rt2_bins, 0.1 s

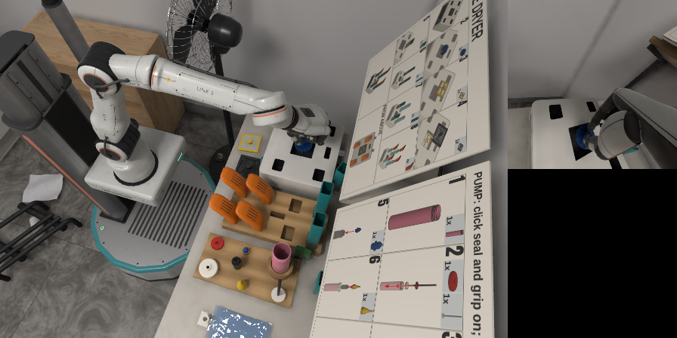R 658 151 90, 0 2 -100, 71 70 2, 0, tips 21 53 176, 23 84 178, 9 63 89, -15 61 80, -31 59 72. Base. Camera 731 -470 979, -19 46 -87, 95 30 -4

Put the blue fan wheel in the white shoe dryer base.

0 128 128 127 128 128 128 254 128 126 129 128 129 129 128 129 128 128 128 128 128 128 128 128 128 128
